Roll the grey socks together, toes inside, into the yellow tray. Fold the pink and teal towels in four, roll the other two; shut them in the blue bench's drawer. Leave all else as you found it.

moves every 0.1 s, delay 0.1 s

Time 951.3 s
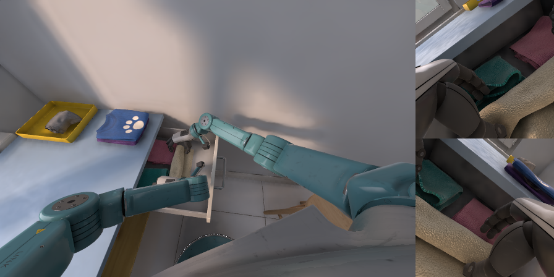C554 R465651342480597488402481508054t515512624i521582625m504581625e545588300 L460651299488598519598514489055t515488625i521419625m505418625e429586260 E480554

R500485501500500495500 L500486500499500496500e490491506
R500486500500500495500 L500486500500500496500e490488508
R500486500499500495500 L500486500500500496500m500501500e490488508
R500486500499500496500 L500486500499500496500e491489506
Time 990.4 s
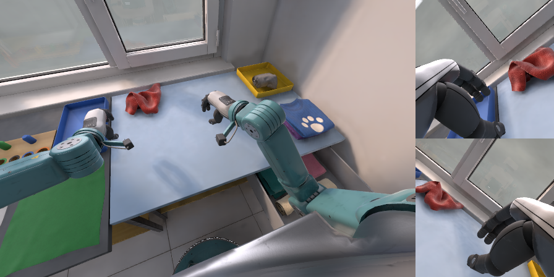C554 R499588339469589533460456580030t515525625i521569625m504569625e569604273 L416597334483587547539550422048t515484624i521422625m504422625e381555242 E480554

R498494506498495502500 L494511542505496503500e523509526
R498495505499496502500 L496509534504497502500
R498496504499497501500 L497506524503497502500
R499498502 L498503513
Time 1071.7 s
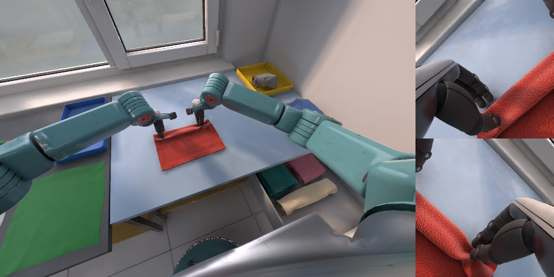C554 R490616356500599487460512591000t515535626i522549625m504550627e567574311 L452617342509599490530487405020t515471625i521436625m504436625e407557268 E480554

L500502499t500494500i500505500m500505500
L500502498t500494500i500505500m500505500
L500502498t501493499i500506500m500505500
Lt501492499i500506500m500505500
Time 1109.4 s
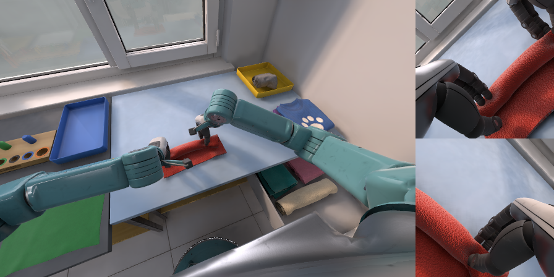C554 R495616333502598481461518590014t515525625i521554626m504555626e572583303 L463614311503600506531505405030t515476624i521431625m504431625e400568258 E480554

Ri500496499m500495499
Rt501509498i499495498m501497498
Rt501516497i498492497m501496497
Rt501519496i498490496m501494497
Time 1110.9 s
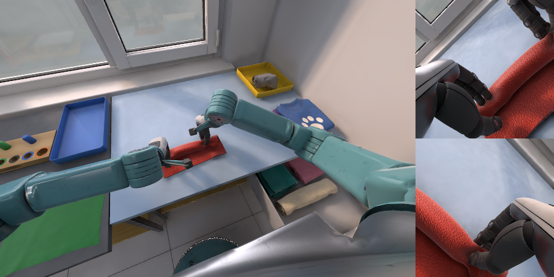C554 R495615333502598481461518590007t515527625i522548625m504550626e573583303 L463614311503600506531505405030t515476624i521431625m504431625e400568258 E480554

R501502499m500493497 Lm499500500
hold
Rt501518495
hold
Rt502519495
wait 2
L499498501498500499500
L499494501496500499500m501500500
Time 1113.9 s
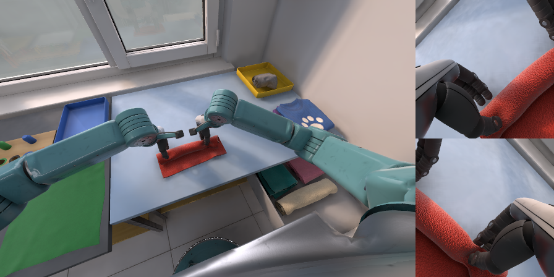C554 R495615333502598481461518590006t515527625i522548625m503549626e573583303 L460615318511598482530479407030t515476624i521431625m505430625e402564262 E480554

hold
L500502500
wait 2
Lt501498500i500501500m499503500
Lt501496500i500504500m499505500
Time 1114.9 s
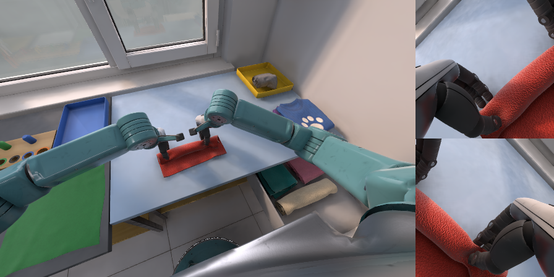C554 R495615333502598481461518590006t515527625i522548625m503549626e573583303 L461616319511598483530481406024t515474624i521435625m504436625e402565261 E480554

Lt501494500i500504500m500505500
Lt501494500i500504500m500505500
Lt501499500i500505500m500506500
Li500505500m500506499
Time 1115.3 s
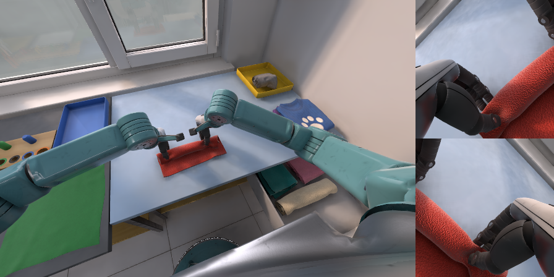C554 R495615333502598481461518590006t515527625i522548625m503549626e573583303 L461616319511598483530481406017t515472625i521439625m504441626e402565261 E480554

Li500506500m500507499
Li500506499m500507499
Li500506499
Li500506500m500506500
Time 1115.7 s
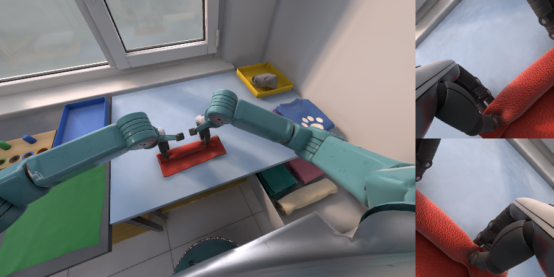C554 R495615333502598481461518590006t515527625i522548625m503549626e573583303 L460616319511598483530481406012t515474625i522445626m504448626e402565261 E480554

hold
Li499506499
Lt500491498i499503498m501503498
Lt501485497i499506497m501505497
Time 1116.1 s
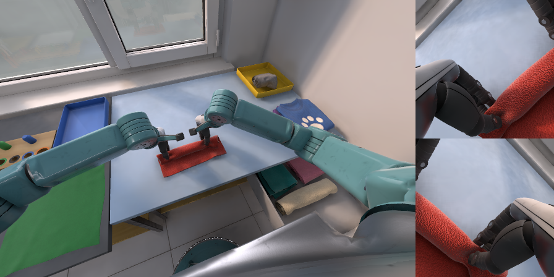C554 R495615333502598481461518590006t515527625i522548625m503549626e573583303 L461616319511598483530481406010t515475625i522449626m503451627e402565261 E480554

Lt501480496i499508497m501506497
Lt502480495i499507497
Lt502480495i499508497
Lt501480495
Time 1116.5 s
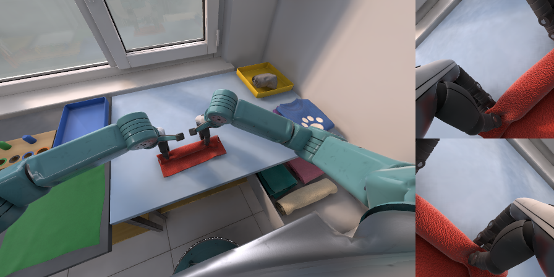C554 R495615333502598481461518590006t515527625i522548625m503549626e573583303 L461616319511598483530481406007t515473625i521451625m504452626e402565261 E480554

hold
L500502499
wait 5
L500502499
hold
hold
hold
hold
R501502499503500501500 L499501498503500502500
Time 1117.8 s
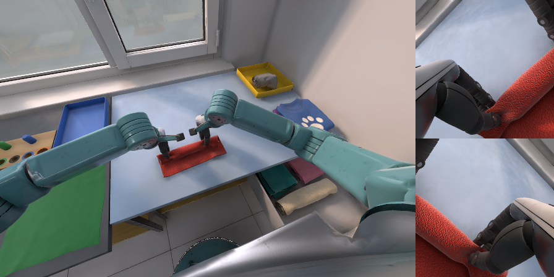C554 R495615333502598481461518590006t515527625i522548625m503549626e573583303 L461616318511598483530481406006t515472625i521451625m504451626e402565261 E480554

R501500499507500502500 L500499498507500503500
R501498498511500504500 L500497497511500504500
R502496498514501506500 L500496497515500505500
R502495496515500507500 L501495496517500505500
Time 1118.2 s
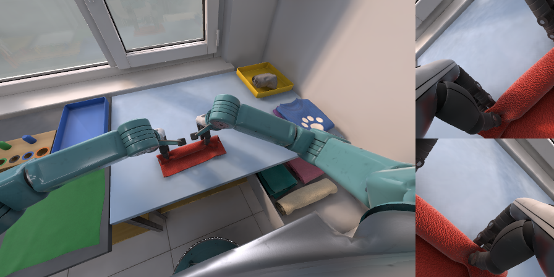C554 R495615333499599490460509591006t515527625i522548625m503549626e575584302 L461615318507599492530491405006t515472625i521451625m504451626e401566260 E480554

R502495495516500507500 L502494495517500505500i499510496e497503496
R502495495516500507500 L501495494516500505500
R503495494516500507500 L502495494516500506500
R503496493516500507500 L503497492517500506500t501481495
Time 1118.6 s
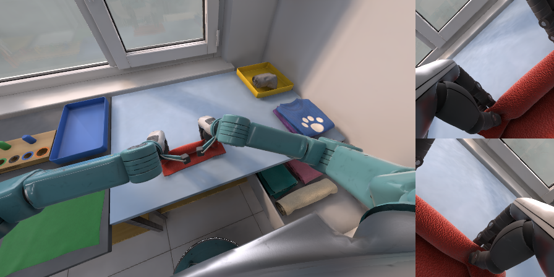C554 R496612332490599510461487591005t515529625i522548625m503549626e582586296 L461613317501599514530513405005t515471625i521451625m504451627e400567258 E480554

R503497492516500507500 L503497491517500505500
R504498491516500507500e515505483 L503498491517500505500
R504499490516500507500e514505482 L503500490516500505500
R504501490516500507500e513506480 L504501489516500505500
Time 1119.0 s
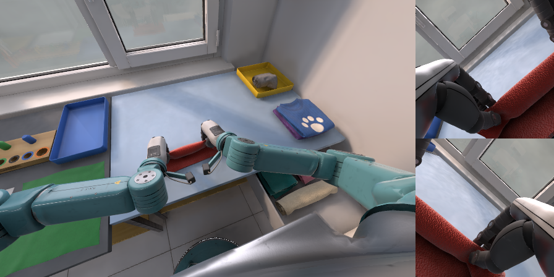C554 R497610329479592535464460584005t515529625i522549625m503550626e588589289 L462611314492591540528541413005t515470625i522450625m504451627e401572256 E480554

R504502489516500507500 L504502488517500505500e509510498
R505503488516500506500 L505504487517500505500
R506505487515501506500 L506505486516500505500e511518492
R506507486514500506500 L506506485514500505500e510523486
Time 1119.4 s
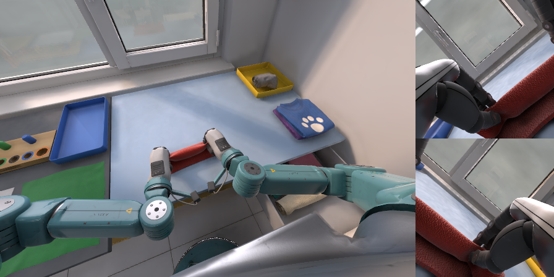C554 R498610326472581552468441574004t515530624i522549625m503550626e594591280 L463611311487580558524560424004t515470625i522450625m504451627e404576255 E480554

R505507485513500506500 L505507485512500504500e509523484
R504506487509500504500t501516496 L504506488508500503500e507518486
R503504491505500502500 L503504491505500502500e505512489
R502502496503500501500
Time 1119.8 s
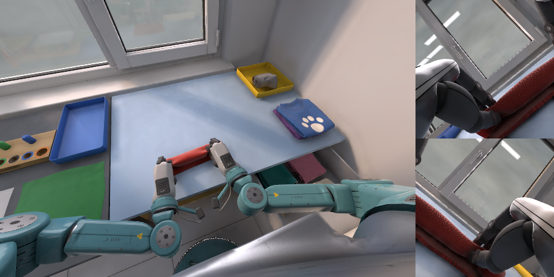C554 R500612320465566567474425561004t515530624i522549625m503550626e597593273 L466612304482566573520575437004t515470625i522450625m504451627e408585249 E480554

hold
L500501500
hold
hold
R500500500
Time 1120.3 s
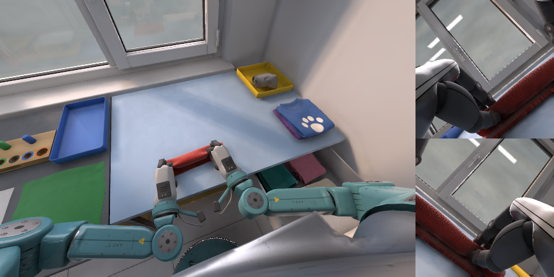C554 R500613319465564568475423559004t516531625i522549625m503550626e597593272 L466613303482564574519577439004t515470625i522450625m504451627e408586247 E480554

R500499501497500499500t501514496i498492497m501495497 L500500500497500499500t501485495i499508496m500505496
R500498502491500496500t500505498i499503500m501505499 L500499501491499497500t500494498i500497500m500494499e496503492
R500498502487500494500t500496500i500516501m501516499 L499498502486499495500t500504499i499485500m500488499
R500498500485500494500t500493500i500519501m501518499 L499498500485500495500t500508500i499482500m501485499
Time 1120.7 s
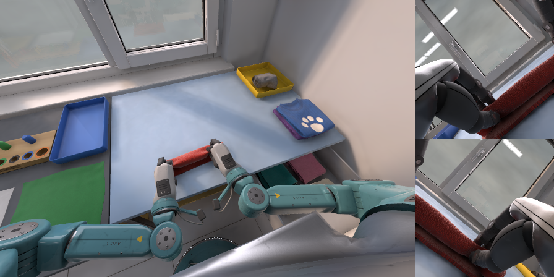C554 R500613319467571563472429565007t515530624i521551626m504554626e597593273 L466613303483571568522570432008t515469625i522446626m504446626e408587246 E480554

R500498500485500494500t500492500i500519499m500516499 L500498500485501495500t500509500i499483499m500486499
R500499499485500493500t500495500i500512498m500507500 L501498500485500495500i500491499m500490499
R500499499485500493500i500504499 L500498500485500495500t500502500i500498500
R500499499485500494500 L500499499485500495500i500501500m500498500
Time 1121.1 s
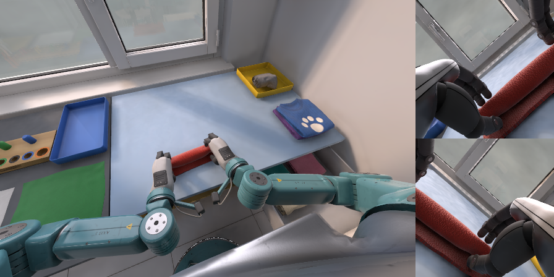C554 R501613318474584548467445577033t515523624i521571626m504571625e595592277 L466613303488584553526554420032t515477624i521429625m504431625e406586246 E480554

R499500500486500494500i500499500e490497517 L500500500485500496500
R500501500486500493500t500501500i500499500 L500501500485500496500
R500501500485500493500 L500501500485500495500
R499501500485500494500 L500501500485500495500
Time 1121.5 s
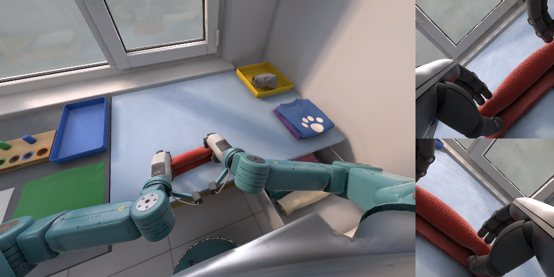C554 R501613317483595527462469587033t515523624i521571625m504571625e591591283 L466614302495595531529531409033t515477624i521429625m504429625e405585247 E480554

R499501501485500494500 L500501501485500495500e499492509
R500501501485500494500m500499500 L500502502484500495500
R500501501488500495500 L500501501488500496500e499492508
L500500500494500498500
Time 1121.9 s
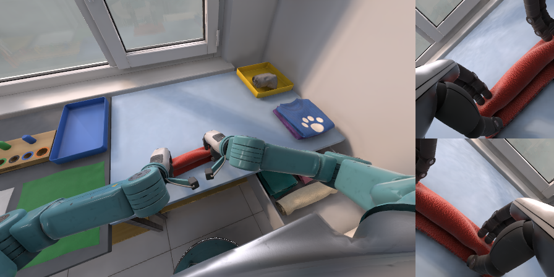C554 R501614317492599506461491591032t515524624i521571625m504571625e586590289 L467614301502600509531508405033t515477624i521429625m504429625e405582249 E480554

hold
Li500501500
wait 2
R500498500498500499500m500499499 Lm500501500
R499494501495500498500
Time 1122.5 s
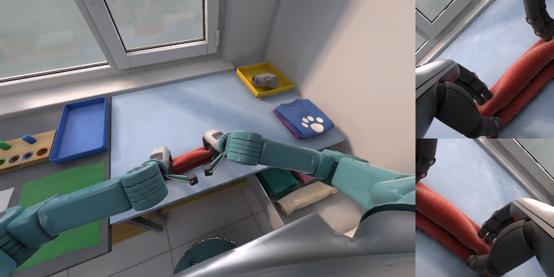C554 R501614317493600503460494592032t515524624i521571625m504571625e585590290 L467614301503600507531505405033t515477624i521430625m504429625e405581251 E480554

R499489503493500497500i500499501 L500501500
R498486506491500496500 Lm500500501
R496488510489500495500
R494493515488500495500m500501501
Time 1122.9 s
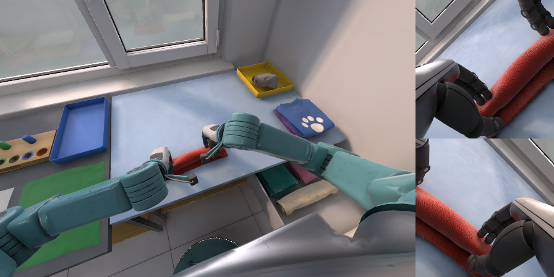C554 R501609318498600492460507592031t515524624i521570626m504570625e580588294 L467614301503600507531505405032t515477624i521430625m504430625e405581251 E480554

R493498516489500495500i500501499 L500501500
R494503515490500496500
R496505512493500497500
R497505508495500498500
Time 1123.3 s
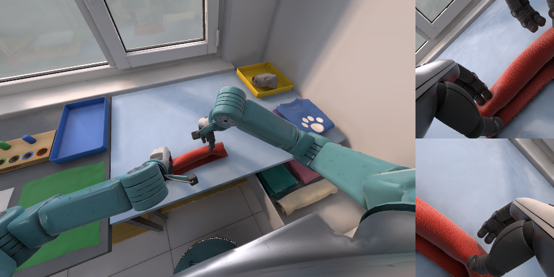C554 R499609323505597476461524589032t515524624i521570625m504571626e572586300 L467614301503600507531505405032t515477624i521430625m504430626e405581251 E480554

R498503504
Lm500500499
hold
hold
R501502500
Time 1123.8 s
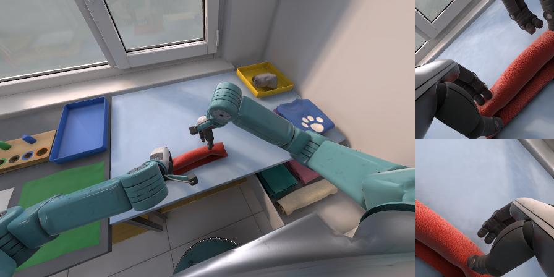C554 R498610325506596473462527588032t515523624i521571625m504571626e570585301 L467614301503600507531505405032t515477624i521430625m504430625e405581251 E480554

R501505500501500500500
R500507499 Li500499500
R500508498502500501500 Lm500499501
R501509498503500501500
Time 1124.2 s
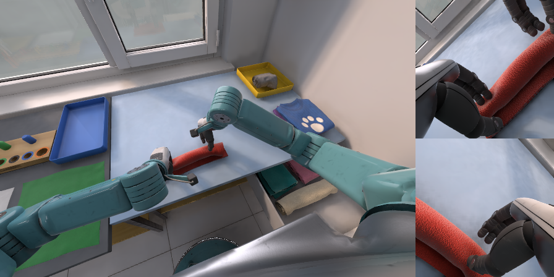C554 R498612325506596474462526589032t515523624i521571625m504571626e571586300 L467614301503600507531505405033t515477624i521430625m504430625e405581251 E480554

R501509498
R500508498501500501500
R500506499501500501500
Li500501500
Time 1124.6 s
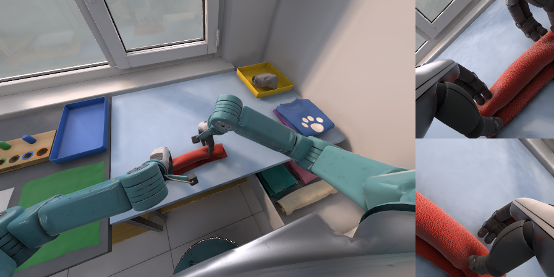C554 R498615324504597477461523589032t515523624i521571625m504571626e573588298 L467614301503600507531505405033t515477624i521429625m504429625e405581251 E480554

R500502500
Lm499500500
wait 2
Rt500505500i500496500m500494500
Lm501500501
Ri500496500m500494500
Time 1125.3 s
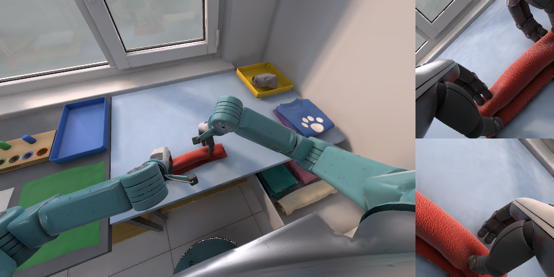C554 R498616324504597477461523589031t515524624i521570625m504569626e573588298 L467614301503600507531505405033t515477624i521430625m503429625e405581251 E480554

Rt500505500i500496500m500494500
Rt500505500i500496500m500494500
Rt500506499i500496500m500494499 Li500500501
Rt500502499i500496500m500494499
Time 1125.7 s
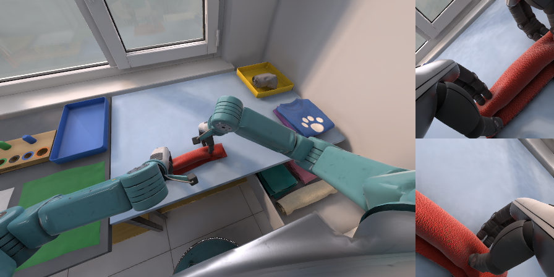C554 R498616324504597477461523589022t515526625i521565625m504561626e573588298 L467614301503600507531505405032t515477624i521430625m504430626e405581251 E480554

Ri500495500m500494499 Lm500500499
Ri500495500m500495500
Ri500495500m500495500 Li500500499
Rt500501500i500495500m500495500
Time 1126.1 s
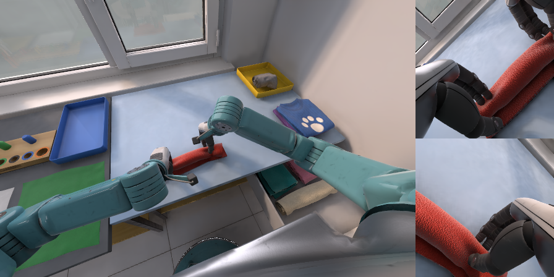C554 R498616324504597477461522589017t515526624i521560625m504556625e573588298 L467614301503600507531505405032t515477624i521430626m504430625e405581251 E480554

Ri500494500m500495500
Ri500494500m500494500
Ri500493500
Ri500493499 Lm499500501
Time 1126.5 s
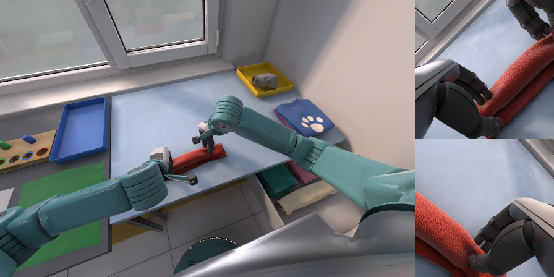C554 R498615324504597477461522589013t515525625i521555626m504551626e573588298 L467614301503600507531505405033t515477624i521430625m504430625e405581251 E480554

Rt501508499i500496498m500497498
Rt501514498i499494498m501495498
Rt501519496i499491496m501494497
Rt501519496i499490496
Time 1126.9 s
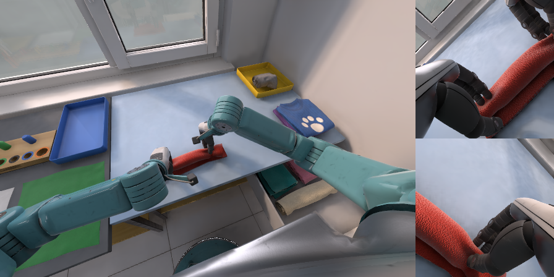C554 R498615324504597477461522589011t515525625i521551626m504549626e573588298 L467614301503600507531505405032t515477624i521430625m504430625e405581251 E480554

R500502499i499490496m500493496
hold
Rt500517496 Lm501500500
Ri499491496
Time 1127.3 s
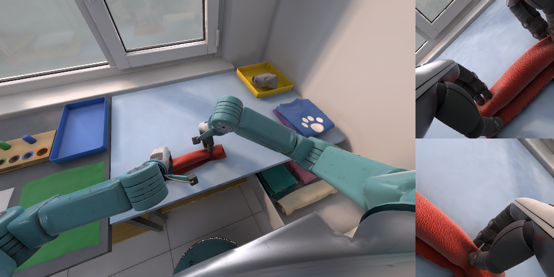C554 R498615324504597477461522589006t516527625i521549625m503549626e573588298 L467614301503600507531505405033t515477624i521430625m504430626e405581251 E480554

R501502499t500518495
hold
hold
R500502499i499490496
hold
hold
hold
Lm499500500
Li500500501
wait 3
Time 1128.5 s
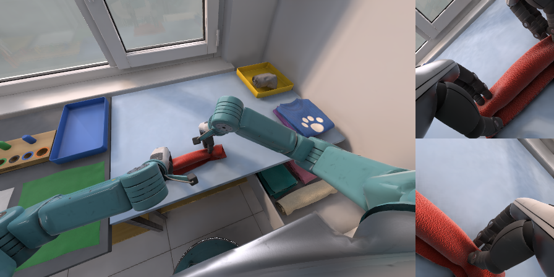C554 R499615324504597477461522589006t516528625i521549625m503548626e574588298 L467614301503600507531505405032t515477624i521430626m504430625e405581251 E480554

L499497500498500499500
L499493501495500499500
L498489502493500498500i500500499
L497487504491500497500m501500500
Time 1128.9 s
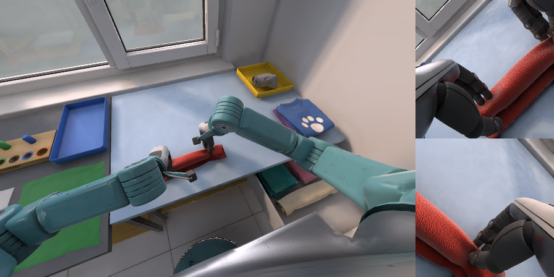C554 R499615324504597477461522589006t516528625i521549625m503548626e574588298 L467613301504600503530502405033t515477624i521430626m504430625e405580251 E480554

L496489509488500496500
L495493515487500496500
L495499517488500496500
L496504515490500497500
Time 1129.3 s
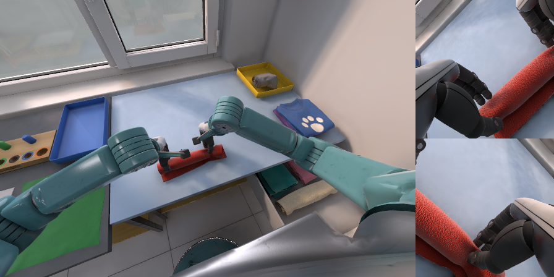C554 R499615324504597477461522589006t516528625i521549625m503548626e574588298 L465608305510598485530483406032t515477624i521430625m505430625e405577255 E480554

L497505512493500498500
L498505509495500498500
hold
hold
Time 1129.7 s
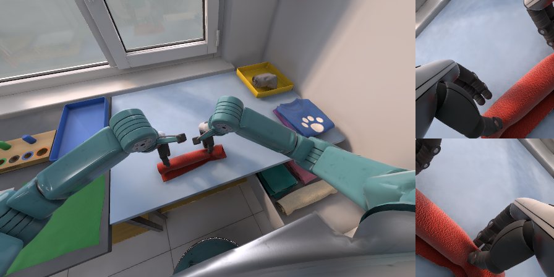C554 R499615324504597477461522589006t516528625i521549625m503548626e574588298 L464610309513596475529472409032t515477624i521430625m505430625e407576257 E480554

hold
L499503500
L500505500501500500500
L500507499502500501500
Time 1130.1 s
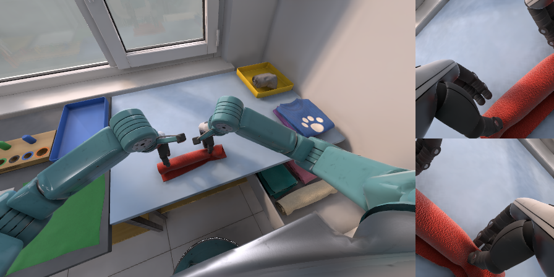C554 R499615324504597477461522589006t516528625i521549625m503548626e574588298 L464610309513596475529472408032t515477624i521430625m505430625e407576257 E480554

L501508499502500501500
L500509499502500501500
L500510499502500501500
L500508499502500500500
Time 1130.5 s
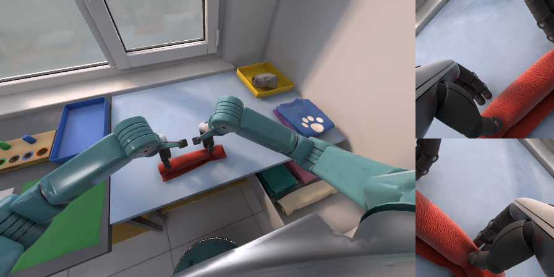C554 R499615324504597477461522589006t516528625i521549625m503548626e574588298 L464614309512597478529476408033t515477624i521430625m505430625e407577256 E480554

L500506500501500500500t500499500
R500502499 L500505500
hold
hold
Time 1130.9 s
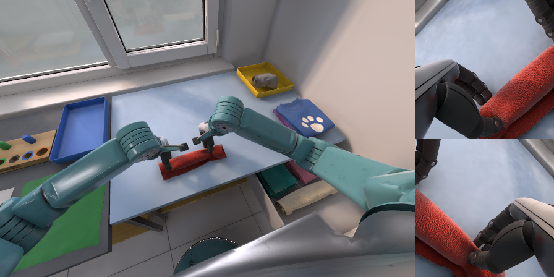C554 R499615324504597477461522589006t516528625i521549625m503548626e574588298 L464616309512597479529477407033t515478624i521430625m505430625e407579255 E480554

Lt500498500
hold
Lt500494500i500504500m500505500
hold
Lt500494500i500504500m500505500
Lt500494500i500504500m500505500
Lt500494500i500504500m500505500
